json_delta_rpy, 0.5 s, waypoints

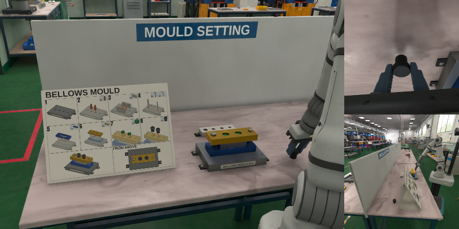R 45 -406 48, 16 -30 -94, 88 48 0, 31. Base. Camera 279 595 622, 19 -88 -43, -97 -22 2

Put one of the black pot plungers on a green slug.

{"arm": {"position": {"x": 51.2, "y": 4.5, "z": 86.0}, "grip": 0.19}, "base": {"forward": -0.2, "left": 0.0, "turn_left": 0.0}}
